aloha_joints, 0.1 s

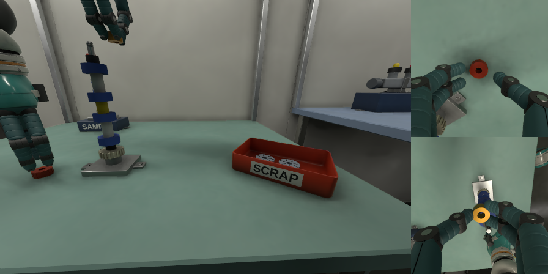R joints 134 35 -71 71 106 -104 -91, 524 23 261, 0 0 -100, -94 35 0, 12, tips 0 -15 145, 12 14 146, -12 14 146. L joints 128 65 -110 99 -74 65 87, 536 196 40, 1 -1 -100, 84 54 0, 37, tips 0 28 146, 12 -27 146, -12 -26 147. Torso joints 376. Base. Head -19 18. Camera 183 -30 164, 90 -31 -30, -32 -95 0
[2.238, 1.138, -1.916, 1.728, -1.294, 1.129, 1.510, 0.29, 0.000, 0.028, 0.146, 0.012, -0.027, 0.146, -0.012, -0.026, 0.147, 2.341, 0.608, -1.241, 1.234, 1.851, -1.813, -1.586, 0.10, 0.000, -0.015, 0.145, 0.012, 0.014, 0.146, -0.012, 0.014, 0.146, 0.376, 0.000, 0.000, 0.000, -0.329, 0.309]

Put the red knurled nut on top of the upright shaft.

[2.242, 1.140, -1.915, 1.729, -1.293, 1.132, 1.512, 0.30, 0.000, 0.028, 0.146, 0.012, -0.027, 0.146, -0.012, -0.027, 0.147, 2.402, 0.510, -1.247, 1.083, 1.860, -1.838, -1.625, 0.00, 0.000, -0.007, 0.142, 0.012, 0.008, 0.144, -0.012, 0.009, 0.144, 0.376, 0.000, 0.000, 0.000, -0.326, 0.309]
